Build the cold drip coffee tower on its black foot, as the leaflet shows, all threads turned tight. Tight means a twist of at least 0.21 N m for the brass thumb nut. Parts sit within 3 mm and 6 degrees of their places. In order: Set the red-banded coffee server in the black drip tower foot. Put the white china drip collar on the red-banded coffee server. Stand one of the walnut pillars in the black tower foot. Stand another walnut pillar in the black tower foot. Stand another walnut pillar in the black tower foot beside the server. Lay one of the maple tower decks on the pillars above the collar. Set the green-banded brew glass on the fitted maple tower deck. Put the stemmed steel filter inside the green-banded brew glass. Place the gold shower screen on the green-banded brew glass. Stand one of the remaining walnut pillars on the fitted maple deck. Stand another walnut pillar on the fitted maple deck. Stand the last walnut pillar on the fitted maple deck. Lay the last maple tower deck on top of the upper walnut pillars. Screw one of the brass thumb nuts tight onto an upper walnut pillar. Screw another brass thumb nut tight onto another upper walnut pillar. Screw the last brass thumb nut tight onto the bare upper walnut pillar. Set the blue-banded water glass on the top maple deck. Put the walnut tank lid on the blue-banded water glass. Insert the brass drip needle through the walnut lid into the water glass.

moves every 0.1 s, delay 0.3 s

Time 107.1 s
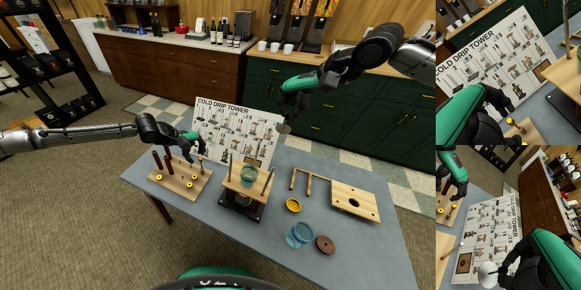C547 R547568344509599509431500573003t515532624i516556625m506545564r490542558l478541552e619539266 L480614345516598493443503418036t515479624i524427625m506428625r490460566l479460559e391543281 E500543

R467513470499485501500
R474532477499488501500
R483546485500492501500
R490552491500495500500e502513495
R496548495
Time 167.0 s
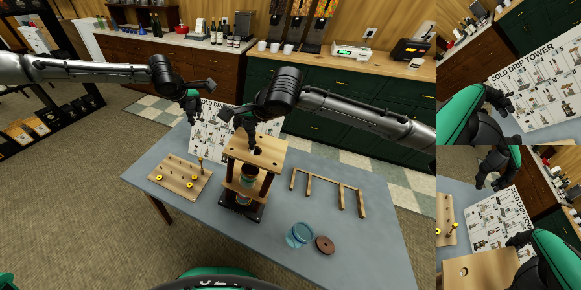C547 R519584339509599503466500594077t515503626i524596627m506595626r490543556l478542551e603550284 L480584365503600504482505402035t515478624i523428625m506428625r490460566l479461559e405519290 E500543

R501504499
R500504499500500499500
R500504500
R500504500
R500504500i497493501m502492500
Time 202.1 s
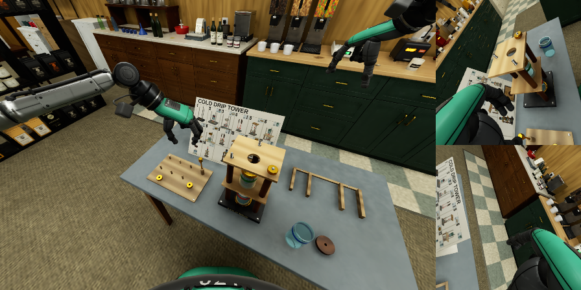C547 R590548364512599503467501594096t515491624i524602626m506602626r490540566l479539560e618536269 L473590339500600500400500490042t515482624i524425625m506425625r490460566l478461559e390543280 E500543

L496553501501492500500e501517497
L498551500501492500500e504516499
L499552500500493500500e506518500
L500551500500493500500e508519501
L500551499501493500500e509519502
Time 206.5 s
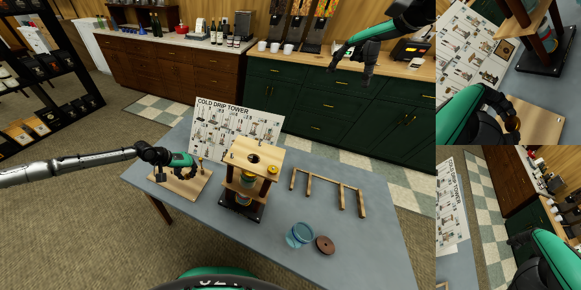C547 R590548364512599503467501594096t515491624i524602626m506602626r490540566l479539560e617536269 L469637341501600501413501451020t515472624i524436626m506437625r491459560l479460554e390556276 E500543

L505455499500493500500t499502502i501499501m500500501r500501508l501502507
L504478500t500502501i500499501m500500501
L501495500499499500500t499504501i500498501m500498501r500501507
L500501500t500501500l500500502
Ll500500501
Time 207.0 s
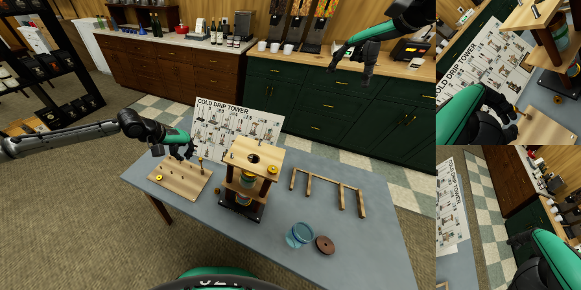C547 R590548364512599503467501594096t515491624i524602626m506602626r490540566l479539560e617536269 L470608341501600501421501438006t516463623i523443624m506442624r490459559l479459553e385547273 E500543

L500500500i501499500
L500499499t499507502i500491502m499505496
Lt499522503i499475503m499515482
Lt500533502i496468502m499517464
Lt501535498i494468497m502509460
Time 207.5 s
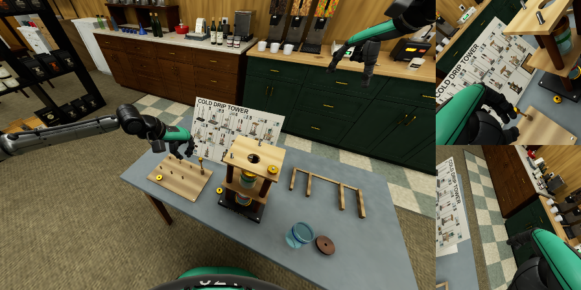C547 R590548364512599503467501594096t515491624i524602626m506602626r490540566l479539560e617536268 L471607341501600500422501437011t515466624i523441625m506440625r490460566l479461559e386546274 E500543

Li495477495m501501470
Lt500515496i495487496m500499485
Lm500500494
hold
hold
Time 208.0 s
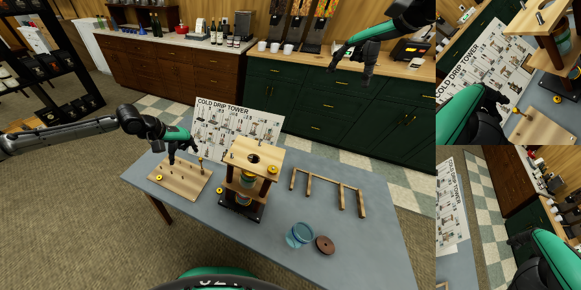C547 R590548364512599503467501594096t515491624i524602626m506602626r490540566l479539560e617536269 L471607341501600500422501437060t515505625i518403627m506457580r490460566l479461560e385546274 E500543

hold
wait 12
L510508499499496499500t500489502i499504501
L521517497498491498500
L531525495496487496500t500490501i500504501
L537529495496485495500t500494500i500507501
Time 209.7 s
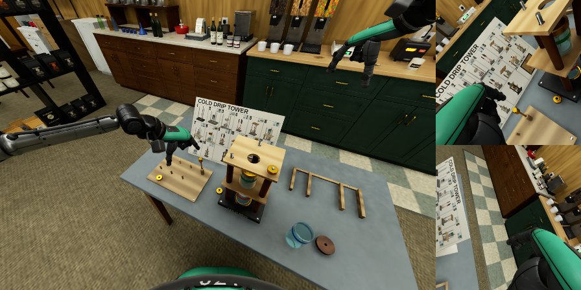C547 R590548364512599503467501594096t515491624i524602626m506602626r490540566l479539560e617536269 L471607341501600500422501437071t515512623i515394624m506457575r490460566l479461560e385546274 E500543

L539532494496484495500t500495500
L538532494497484495500t500494500i500505500
L534534494497484495500t500494500i500504500
L529537495497483494500t500494500i500504500
L521541496498483494500t500495500i500504500e520531499
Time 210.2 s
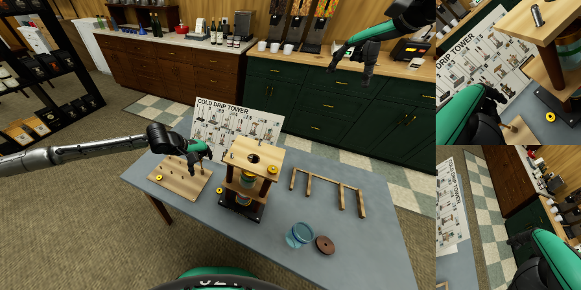C547 R590548364512599503467501594096t515491624i524602626m506602626r490540566l479539560e617536269 L487621338508599494439500421053t515499624i515404626m506457575r490460566l479461560e394556281 E500543

L512543498498484494500t500495500i500504500
L505539499499488495500t500496500i500504500
L501531499500493497500t500496500i500504500
L499517500500496499500t500497500i500504500
L499505500t500497500i500504500
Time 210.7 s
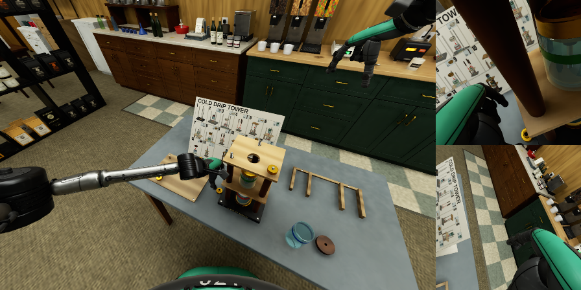C547 R590548364512599503467501594096t515491624i524602626m506602626r490540566l479539560e617536269 L502641336521598492465500406042t515490624i515410626m506457575r490460566l479461560e406572283 E500543

L500500500t500497500i500504500
Li500504500
Lt500497500i500504500
Lt500497500i500505500
Lt500497500i500505500
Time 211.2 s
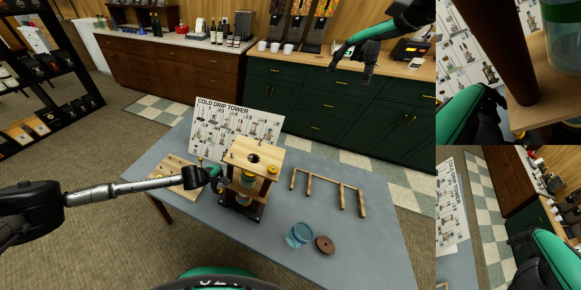C547 R590548364512599503467501594096t515491624i524602626m506602626r490540566l479539560e617536269 L502650336524597493472500404034t515485624i515416626m506457575r490460566l479461560e409578280 E500543

Lt500497500i500505500
Lt500497500i500506500
Lt500496500i500506500
Lt500496500i500506500
Lt500496500i500506500
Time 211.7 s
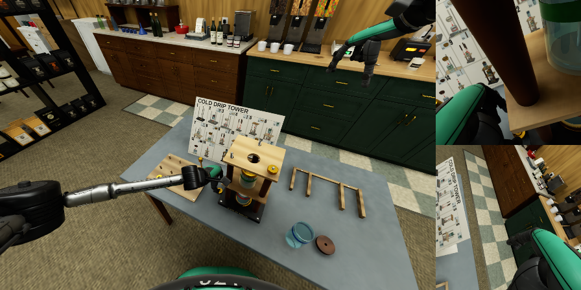C547 R590548364512599503467501594096t515491624i524602626m506602626r490540566l479539560e617536269 L502650336524597493472500404026t515481624i515423626m506457575r490460566l479461560e409578280 E500543

Lt500496500i500506500
Lt500496500i500506500
Lt500496500i500506500
Lt500496500i500506500
Lt500495500i500506500
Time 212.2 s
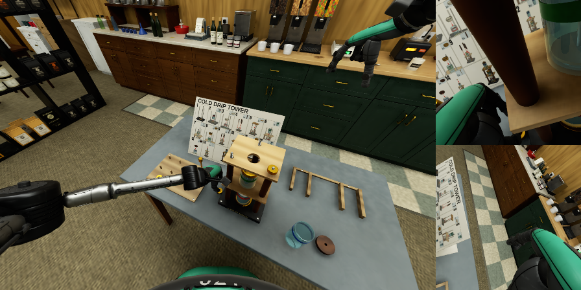C547 R590548364512599503467501594096t515491624i524602626m506602626r490540566l479539560e617536269 L502650336524597493472500404017t515476624i515432626m506457574r490460566l479461560e409578280 E500543

Lt500495500i501506500
Lt500495500
Lt500495500
Lt500495500
L500502499t500498499i500503499
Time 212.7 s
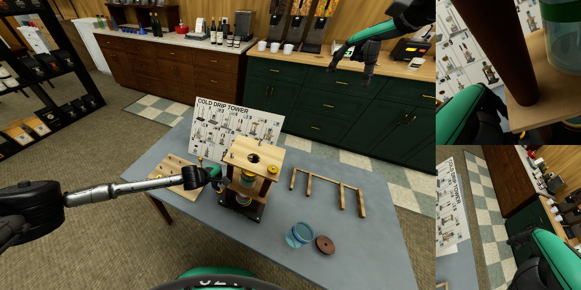C547 R590548364512599503467501594096t515491624i524602626m506602626r490540566l479539560e617536269 L502650336524597493472500404006t515469624i516441626m506457574r490460566l479461560e409578280 E500543

L500509499t500498500i500501500
L500514500
L500516500i500499500
L500513500t500499500
L499507499
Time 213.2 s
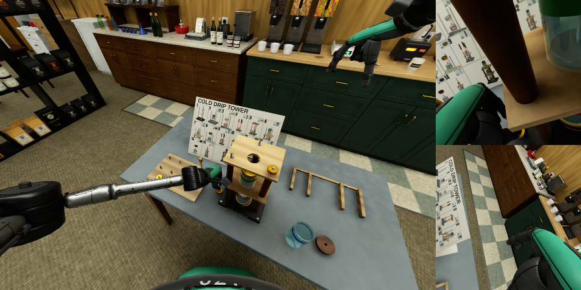C547 R590548364512599503467501594096t515491624i524602626m506602626r490540566l479539560e617536269 L502652336524597493472500404000t515464624i516445625m506457574r490460566l479461560e409578280 E500543

hold
L500500500
hold
hold
hold
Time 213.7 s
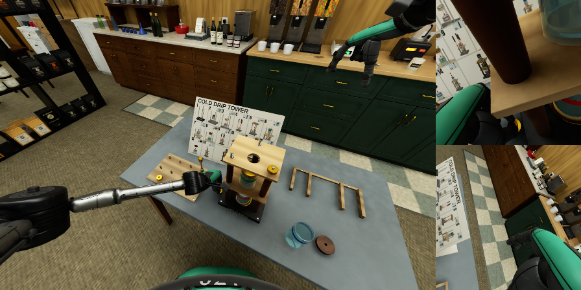C547 R590548364512599503467501594096t515491624i524602626m506602626r490540566l479539560e617536269 L502657336524597493472500404000t515463624i516444625m506457574r490460566l479461560e411581279 E500543

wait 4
L499500499
L496500496
L494500494
L493501493
L492501493
L492501493
L493501492
